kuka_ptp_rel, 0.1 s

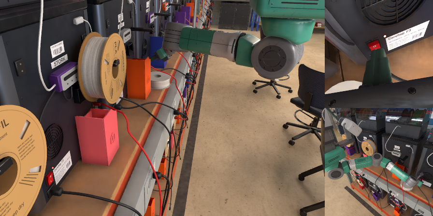R joints 25 90 107 70 -38 -74 82, 501 -553 1304, 80 -17 -58, -21 -98 0, 0. Torso joints 463. Base. Camera 186 780 1748, 16 -87 -47, -98 -19 1

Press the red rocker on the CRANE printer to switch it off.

PTP_REL {A1 0.30, A2 -0.39, A3 -0.05, A4 -1.33, A5 0.12, A6 0.78, A7 0.53}
